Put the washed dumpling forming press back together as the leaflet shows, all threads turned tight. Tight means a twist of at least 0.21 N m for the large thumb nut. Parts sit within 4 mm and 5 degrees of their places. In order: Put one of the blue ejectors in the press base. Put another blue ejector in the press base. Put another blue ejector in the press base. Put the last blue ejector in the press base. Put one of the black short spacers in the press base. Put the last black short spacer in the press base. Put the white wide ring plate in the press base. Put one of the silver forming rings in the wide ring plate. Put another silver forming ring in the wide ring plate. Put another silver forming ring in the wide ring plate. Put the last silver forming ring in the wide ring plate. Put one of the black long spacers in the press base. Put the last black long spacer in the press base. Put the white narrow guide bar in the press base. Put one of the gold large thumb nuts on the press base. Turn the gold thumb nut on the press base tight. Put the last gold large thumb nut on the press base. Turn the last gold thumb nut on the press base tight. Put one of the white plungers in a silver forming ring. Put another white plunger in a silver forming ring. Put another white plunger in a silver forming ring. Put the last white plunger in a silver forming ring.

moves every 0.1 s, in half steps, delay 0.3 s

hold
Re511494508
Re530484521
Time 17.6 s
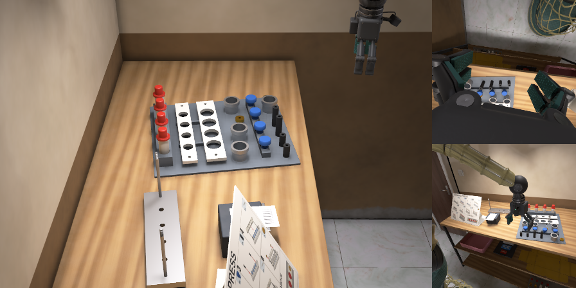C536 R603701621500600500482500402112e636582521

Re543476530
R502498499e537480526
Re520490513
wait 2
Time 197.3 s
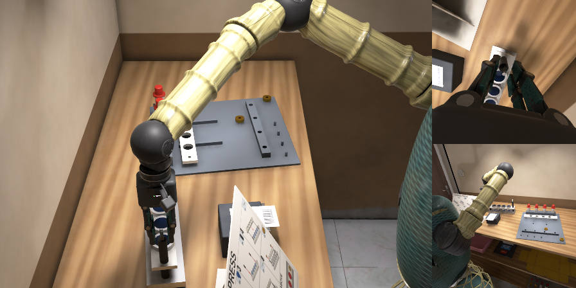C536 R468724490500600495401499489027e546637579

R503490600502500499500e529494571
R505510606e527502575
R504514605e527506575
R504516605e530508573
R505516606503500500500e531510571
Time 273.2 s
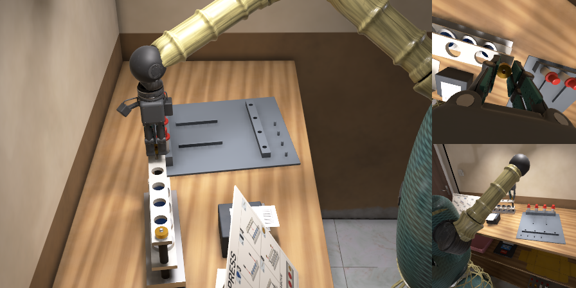C536 R461723560499600500489500599025e563629610

hold
hold
R501504502
R501510502
R501514502
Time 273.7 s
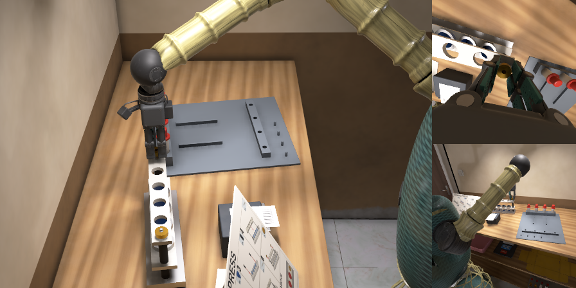C536 R461725560499600500489500599025e563630610

R501514502
hold
hold
R501508502500546500500
R501508502500592500500
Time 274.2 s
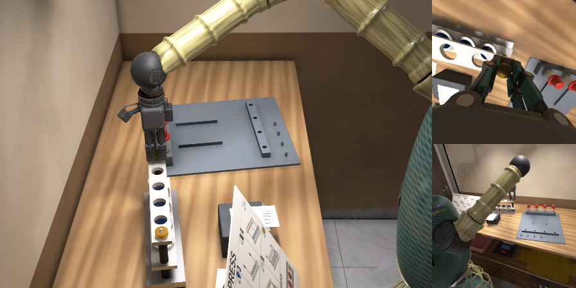C536 R461727560499600500489500599025e562631610

R501508502502610499500
R501508502502610499500e502466453
R502508503502612499500
R502508503500612497500
R502508503500612497500
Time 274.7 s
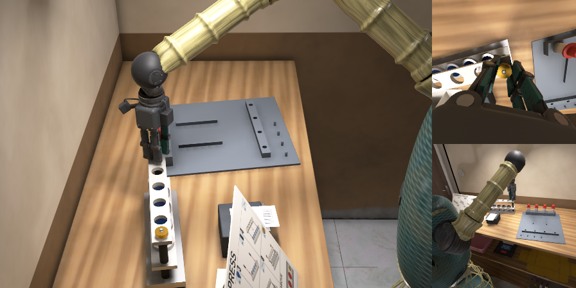C536 R461727560499600500568501574025e564623602

R502508503502612499500
R502508503503610498500
R502510503503612498500
R502510503503610498500
R502510503502610499500
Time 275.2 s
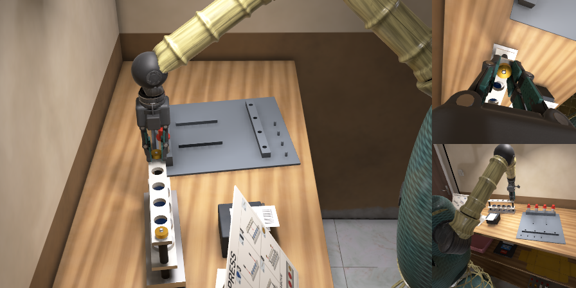C536 R461727559499600499598501479025e564613585

R502510503502612499500
R501510504502612496500
R501510504502612496500
R501510504502610499500
R501510504502602499500
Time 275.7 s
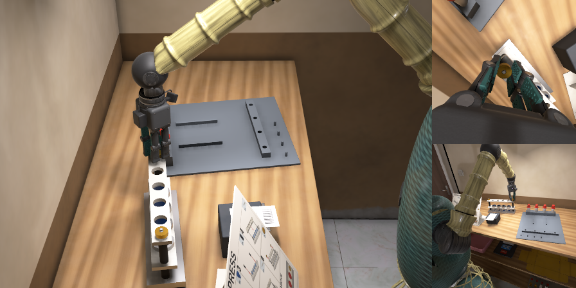C536 R461727559499600499531500405025e564608565

R501510504502596499500e494504449
R501510504502594499500e496504475
R501510504502594499500e496504491
R501510504502592499500e496504495
R501510504502594499500e496504498
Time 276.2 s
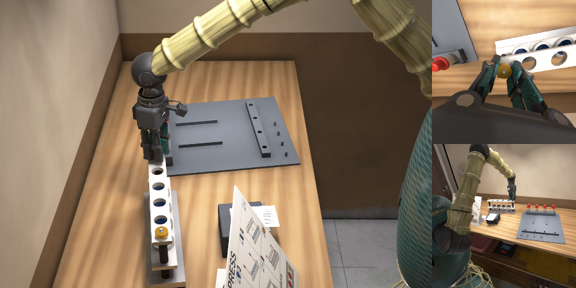C536 R461727559499600499449499414025e564607550

R501510504502592499500e496504501
R501510504502592499500e497504502
R501508504500592500500e497502500
R501508504500592500500e496502498
R501508504499594498500e496504498
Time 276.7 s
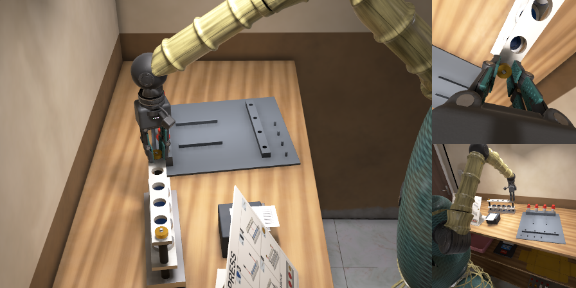C536 R461727559499600500400499491025e564607550

R501508504500592500500e497504500
R501508504502592499500e497502502
R501508504502592499500e497502502
R501508504502594499500e498504497
R501508504500594500500e498504497
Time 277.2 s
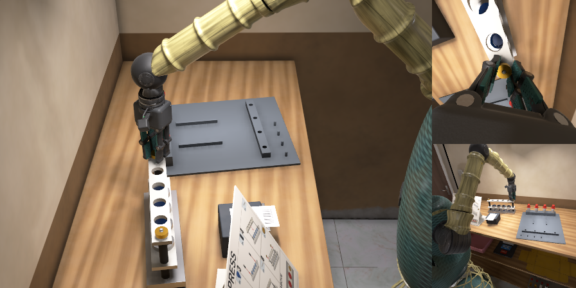C536 R461727559499600500423499564025e564607550

R501508504500582500500e497502502
R501508504502546499500e496502505
Re498502504
hold
hold
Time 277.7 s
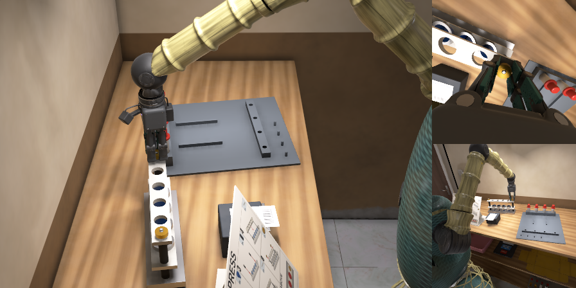C536 R461727559499600500485500599025e564607550

R501508504500486500510
R501508504500466500500
R502506503502434499500
R503498500502406499500
R502498499500392500500e500506580
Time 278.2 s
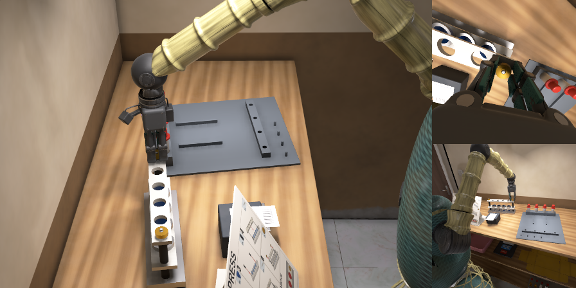C536 R461728560499600500467500594035e564608554

R500498500500390500500
R498500501499390498500e500518580
R500498497499388498500
R500500497500390500500e499524578
R500498500498392501500
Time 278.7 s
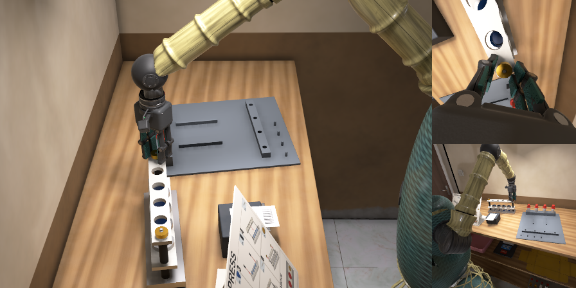C536 R461728560500600501405499531035e564610573

R500500500497390500500
R499500498500390500500e498534567
R500500497500390500500
R502500499500390500500
R500500500500390500500e497540555
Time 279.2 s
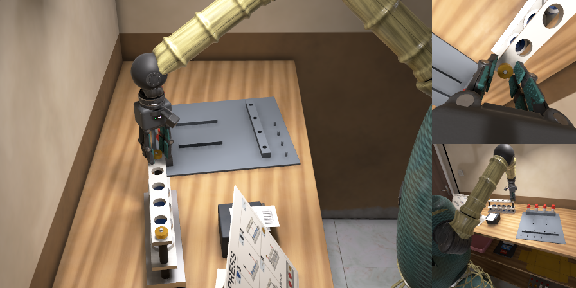C536 R461728560499600500426500433035e564617592

R499500498500392500500
R500500500500390500500e495542549
R502500499500388500500
R502500499500390500500
R499500498500390500500e495542536
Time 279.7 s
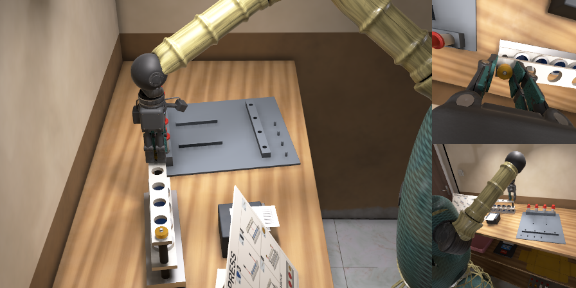C536 R461728560499600501520501402035e563628607

R499500498500390500500
R500500500500390500500e495540534
R502498499500392500500
R502500499500396500500e497536525
R500500500500396500500
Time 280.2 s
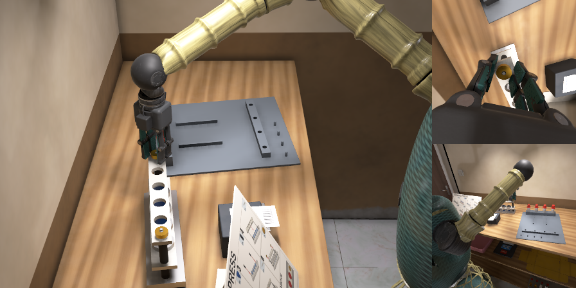C536 R461728560499600500595501469035e562638616

R500502500500394500500e496536521
R499500498500394500500
R499500498500396500500e496534518
R502498499500396500500
R502500499500394500500e496530515
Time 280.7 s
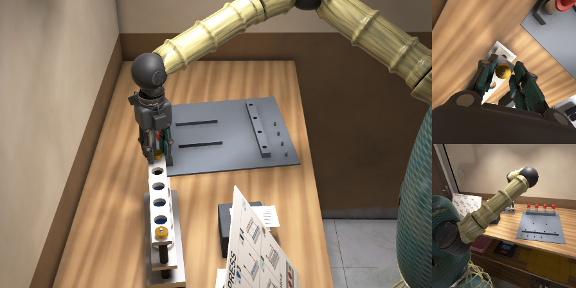C536 R461728560499600500571500571035e561647622

R500500500500394500500
R499502498500394500500e497530512
R500500500500420500500
R500500500500462500500
hold
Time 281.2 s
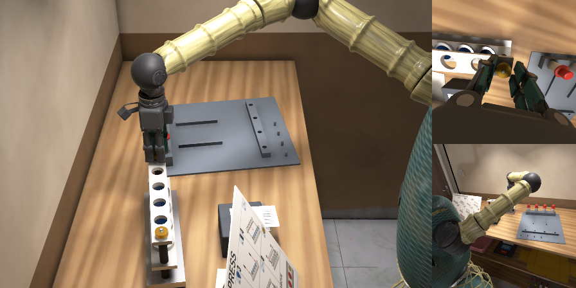C536 R461728560499600500489499599035e560655626

hold
hold
R502500499500506500465
R502498499500516500500
R500498500500550500500e500492497
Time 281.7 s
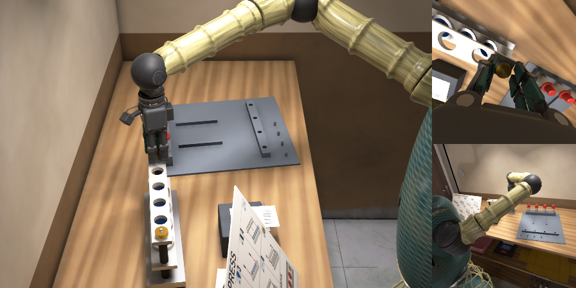C536 R461728560500600500473499596035e559657626

R501498502500586500500
R501498502500604500500e504472489
R501498502500608500500
R501498502500608500500e505470486
R501498502500606500500
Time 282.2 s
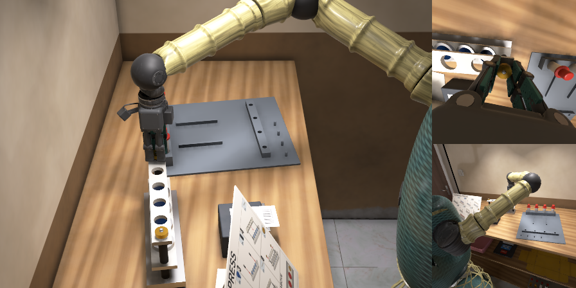C536 R461728560499600500528500596025e560653625

R501498502500606500500e504470485
R501498502500606500500
R501500502500608500500e504466479
R501500502502608499500
R501500502502606499500e503466475
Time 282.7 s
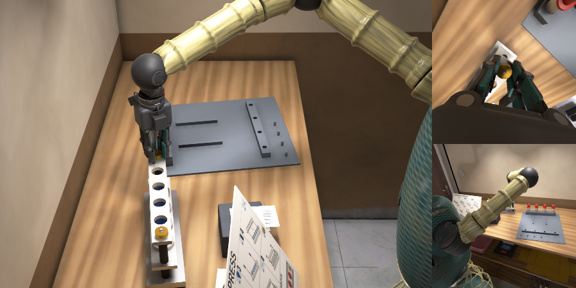C536 R461728560499600500596501528025e561644621

R501500502502608499500
R501500502500608497500e504462469
R501500502500606497500
R502500503502606499500e505462466
R502500503502608499500
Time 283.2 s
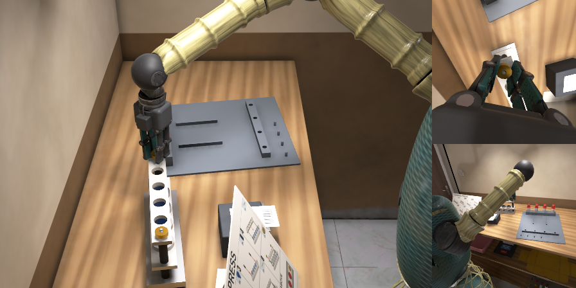C536 R461728560499600500575501434025e562635613

R502500503502608499500e504462459
R501500502502608499500
R501500502500608497500
R501500502502608499500e503464448
R502500503502606499500
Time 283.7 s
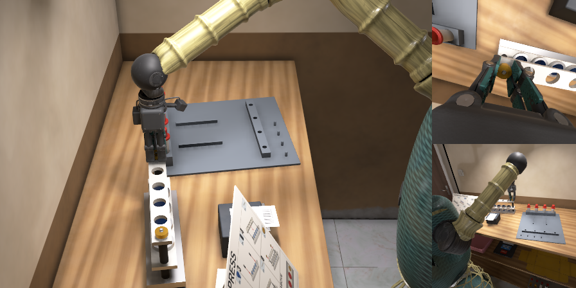C536 R461728560499600500484500401025e563625603

R502500503502606499500
R502502503502608499500e502466436
R502502503502608499500
R502502503502608499500
R502502503502608499500e500476427
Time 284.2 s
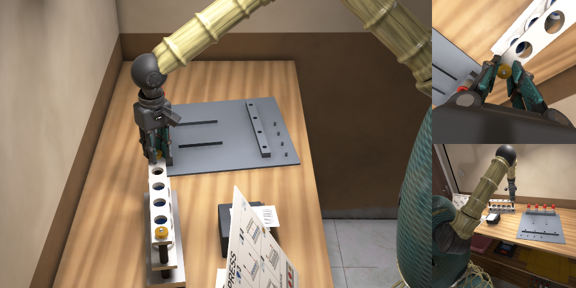C536 R461728560499600499404499470025e564615588

R502502503503606498500
R502502503502606499500e498484424
R502502503502606499500
R501502504502606499500e497492420
R501502504503608498500
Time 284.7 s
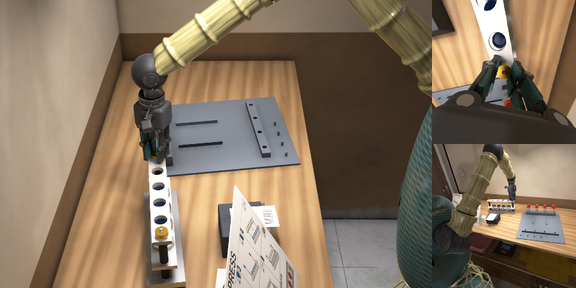C536 R461728559499600499418499557025e564609569

R501502504503600498500e495500424
R501502504502562499500
hold
hold
hold
